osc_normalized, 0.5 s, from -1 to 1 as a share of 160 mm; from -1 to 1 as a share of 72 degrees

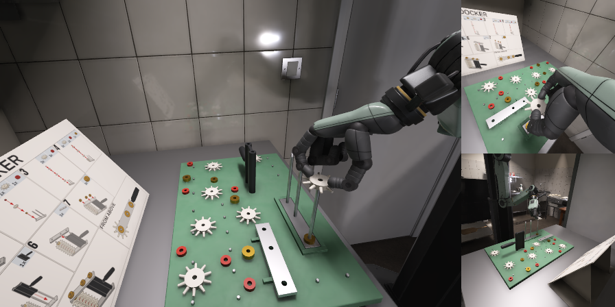R 474 146 182, 28 22 -93, 62 -78 0, 17, tips 23 31 129, 23 79 131, 8 54 76, -14 51 67. Base. Camera 631 481 422, 2 -89 -46, -100 0 -4

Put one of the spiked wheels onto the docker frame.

[0.001, 0.001, -0.110, 0.000, 0.000, 0.000, 0.98, 0.000, 0.000, 0.000, 0.000, 0.000, 0.000, 0.000, 0.000, 0.000, 0.000, 0.000, 0.000, 0.000, 0.000, 0.000]
